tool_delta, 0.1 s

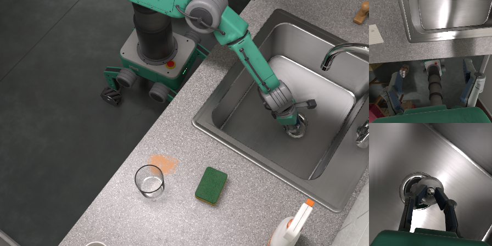R 319 1379 610, 43 90 -8, -18 0 -98, 20. L 183 1031 930, 0 100 0, -46 0 -89, 116. Camera 1403, -4 91 42, 100 5 0

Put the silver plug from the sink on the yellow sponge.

R506501488500500500482 L500500500500500500500
